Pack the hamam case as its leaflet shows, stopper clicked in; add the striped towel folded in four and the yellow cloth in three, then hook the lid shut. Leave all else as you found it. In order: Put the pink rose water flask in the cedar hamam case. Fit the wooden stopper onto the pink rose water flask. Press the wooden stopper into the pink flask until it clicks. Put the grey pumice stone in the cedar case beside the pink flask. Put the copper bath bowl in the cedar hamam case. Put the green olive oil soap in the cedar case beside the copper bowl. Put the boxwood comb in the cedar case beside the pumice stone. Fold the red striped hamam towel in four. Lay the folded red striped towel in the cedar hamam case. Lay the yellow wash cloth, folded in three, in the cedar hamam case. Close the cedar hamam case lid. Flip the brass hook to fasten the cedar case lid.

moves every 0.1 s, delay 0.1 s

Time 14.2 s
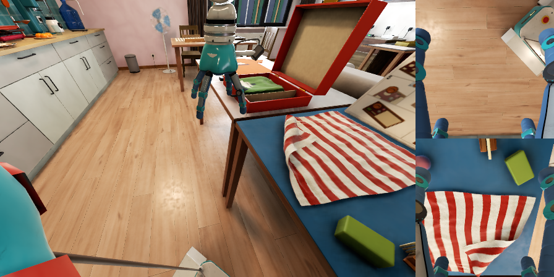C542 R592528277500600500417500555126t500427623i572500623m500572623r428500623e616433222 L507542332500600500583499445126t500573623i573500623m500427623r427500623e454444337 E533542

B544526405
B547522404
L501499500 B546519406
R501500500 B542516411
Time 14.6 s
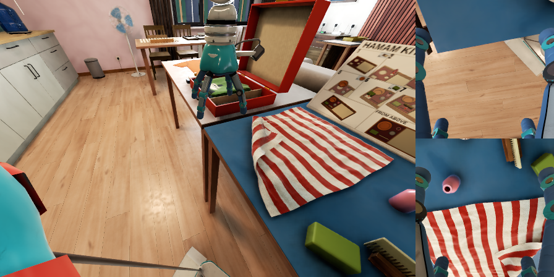C542 R592528277500600499417500555126t500427623i572500623m500572623r428500623e615433221 L507542332500600500583500445126t500573623i573500623m500427623r427500623e455444337 E533542

B536514423
L498498498 B528512438
B517510454
R498497498
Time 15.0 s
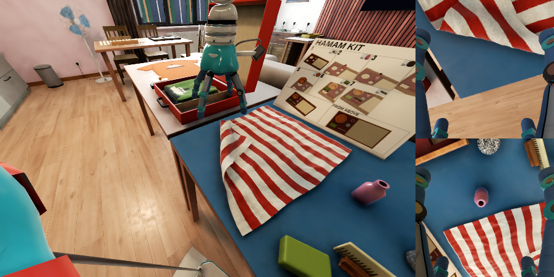C543 R592528276500600499416500555126t500427623i572500623m500572623r428500623e614433220 L507543332500600499583500445126t500573623i573500623m500427623r427500623e452444334 E533542

L498497497
R498498500 L497498499
hold
hold
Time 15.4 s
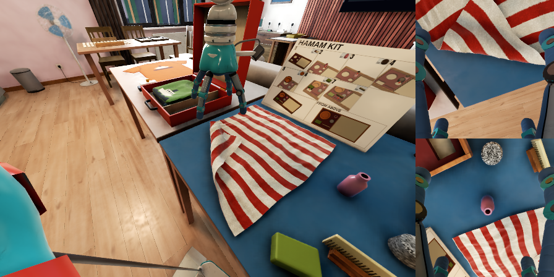C542 R592528277500600499417500555126t500427623i572500623m500572623r428500623e614433222 L507542332500600499583500445126t500573623i573500623m500427623r427500623e450444334 E533542

hold
hold
hold
hold
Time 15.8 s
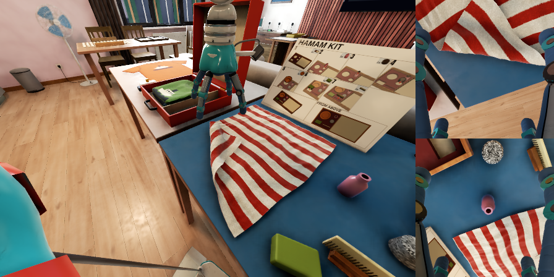C542 R592528277500600499417500555126t500427623i572500623m500572623r428500623e614433222 L507542332500600499583500445126t500573623i573500623m500427623r427500623e450444334 E533542

hold
B500500500 E492500
E469500
E437500
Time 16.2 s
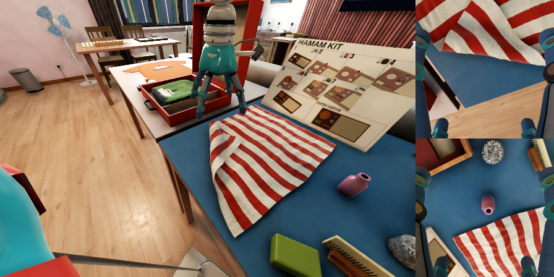C542 R591528278500600499416500554126t500427623i572500623m500572623r428500623e614433224 L505542332500600499584500446126t500573623i573500623m500427623r427500623e448444333 E532542

E404500
R500499501 E382500
L499499499 E374500
E383500
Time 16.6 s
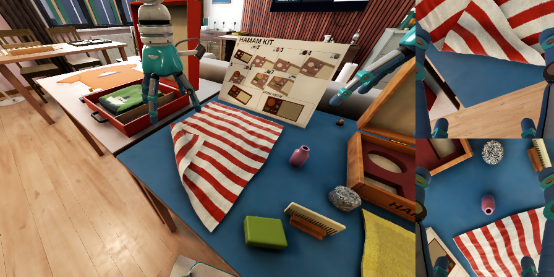C542 R564528310500600499401500516126t500427623i572500623m500572623r428500623e607433269 L464542325500600499599500484126t500573623i573500623m500427623r427500623e411444304 E509542

E408500
E444500
hold
hold
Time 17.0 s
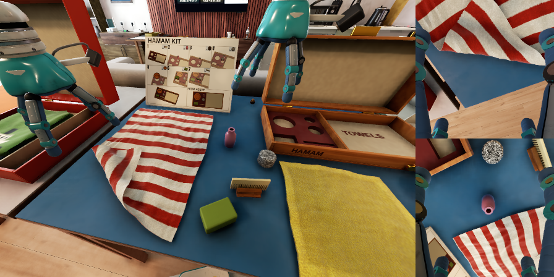C542 R530528328500600499402500478126t500427623i572500623m500572623r428500623e584433305 L431542305500600500598500521126t500573623i573500623m500427623r427500623e390444265 E487542

hold
hold
hold
hold
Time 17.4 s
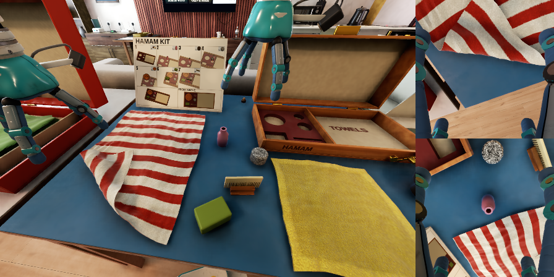C542 R528528328500600499403500477126t500427623i572500623m500572623r428500623e583433307 L430542303500600500597500523126t500573623i573500623m500427623r427500623e389444263 E486542

R499501499500499500500t500504500i496500500m500496500r504500500 L500498498500499500500t500496500i496500500m500504500r504500500
R498504500500497500500t500512500i488500500m500488500r512500500 L499498496t500488500i488500500m500512500r512500500
R497505501500497500500t500512500 L499498496500499500500t500488500i488500500m500512500r512500500
R497505500500497500500t500510499i490500499m500490499r510500499 L499498496500498500500t500490500i489500500m500511500r511500500
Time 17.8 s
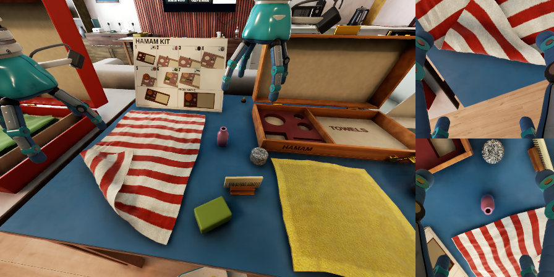C542 R527529328501600499403500474115t500436624i564500624m500564624r436500624e581434308 L430542303500600500597500524115t500564624i564500624m500436624r436500624e389444263 E486542

R495509501500495500500t500506499i490500499m500490499r510500499 L499498495t500494500i489500500m500511500r511500500
R494514503501493500500t500505500i489500500m500489500r511500500 L500499495500499500500t500495500i489500500m500511500r511500500
R493516503501492500500t500505500i488500500m500488500r512500500 L499499495500498500500t500495500i489500500m500511500r511500500
R492517503500492501500t500506500i488500500m500488500r512500500 L499498493500497500500t500494500i489500500m500511500r511500500
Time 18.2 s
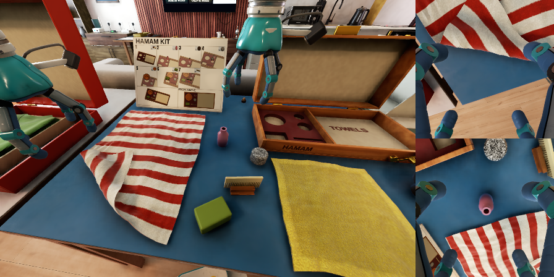C542 R525535330501600500406501466094t500445623i552500623m500552623r448500623e578438310 L429542301500600500596500527093t500555624i551500624m500449624r449500624e388443262 E486542

R491519503500492501500t500507500i495500500m500495500r505500500 L498497491500496500500t500493500i489500500m500511500r511500500
R491520503500491500500t500508500i495500500m500495500r505500500 L497497489500496500500t500492500i488500500m500511500r511500500
R490521503500490500500t500509500 L497498489501496500500t500491500i488500500m500512500r512500500
R490521504501490500500t500501500i493500499m500493499r507500499 L497498489500495500500t500491500i493500500m500511500r511500500
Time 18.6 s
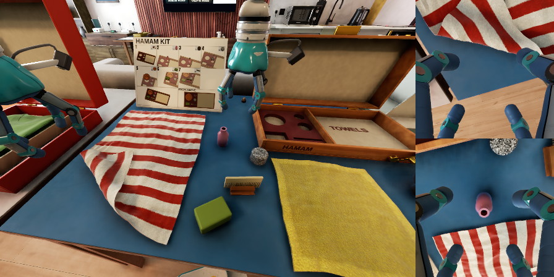C542 R521544331500600499411500454076t500453623i543500623m500543623r457500623e573446313 L428542297501600500595500532072t500547624i538500624m500461624r461500624e386442260 E486542

R491519504501492500500t500514498i474500494m500474494r526500494 L497497489500495500500t500489500i494500500m500506500r506500500
R493518503500493500500t500504500i495500500m500495500r505500500 L497497489500496500500t500488500i496500500m500504500r504500500
R494518502500493501500t500501500i507500501m500507501r493500501 L497498488500496500500t500495499i490500498m500509498r509500498
R494516502501494501500 L497498488500496500500t500485495i476500491m500523491r523500491
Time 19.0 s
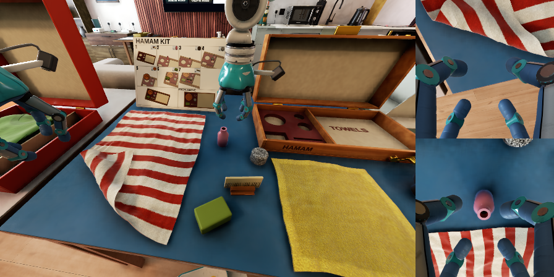C542 R517553333500600499418500443054t500462623i530500622m500530622r470500622e569454315 L427541293501600500592500539050t500533624i531500624m500470624r470500624e384441257 E486542

R496511501501496500500i508500501m500508501r492500501 L497498489500496500500t500497500i501500500m500499500r499500500
R498507500500498500500 L497498489500495500500i507500502
R499505500500499500500 L497497489500495500500
R499504500500499500500 L497497489500496500500
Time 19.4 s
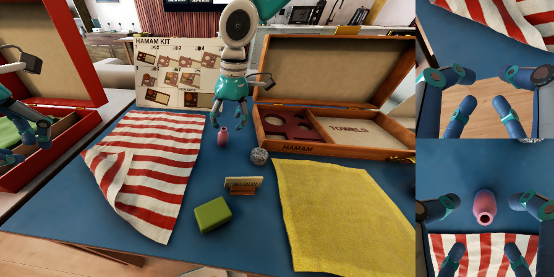C542 R515558334500600500421500439068t500459623i541500623m500541623r459500623e567458315 L425541288501600500589500545041t500529623i526500623m500474623r474500623e382439254 E486542

R500502499 L497498490500496500500
L498498491500497500500e500496497
R500499499 L499498493500498501500i501500500
L499498495
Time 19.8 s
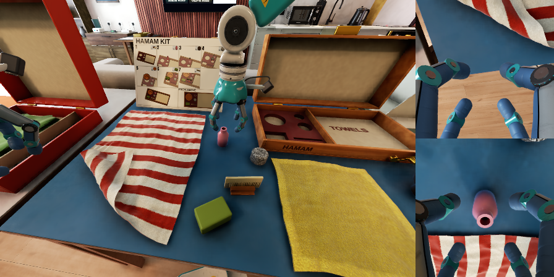C542 R515559334500600500421500438068t500459623i541500623m500541623r459500623e567458315 L424540284500600500587500550045t500530623i529500623m500471623r471500623e381438253 E486542

L499499496500498500500
L499499496
L499498496500499500500
L499498496500499500500
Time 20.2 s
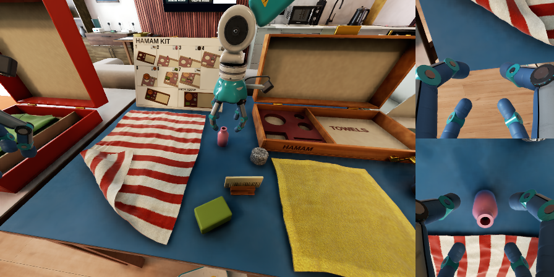C542 R515559334500600500421500438068t500459623i541500623m500541623r459500623e566459315 L423540283500600500586500551045t500530623i530500623m500471623r471500623e381437252 E486542

L499499497500499500500
hold
hold
hold
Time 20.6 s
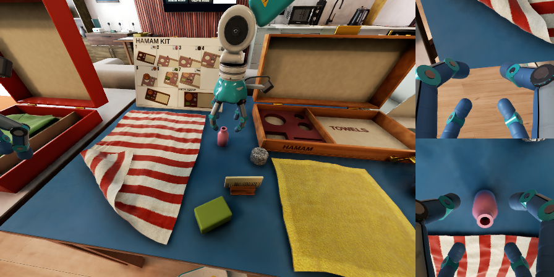C542 R515559334500600500421500438068t500459623i541500623m500541623r459500623e566459315 L423540282500600500585500552045t500530623i530500623m500471623r471500623e380437251 E486542

hold
L501498499
R501497499 L501497499
hold
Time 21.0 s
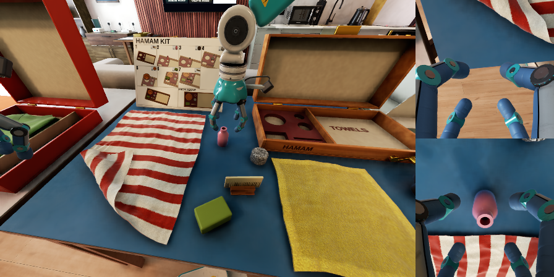C542 R515559334500600500421500438068t500459623i541500623m500541623r459500623e567458315 L423540282500600500585500552045t500530623i530500623m500471623r471500623e380437251 E486542

hold
hold
R497504499t500505500i495500500m500495500r505500500
R494510498
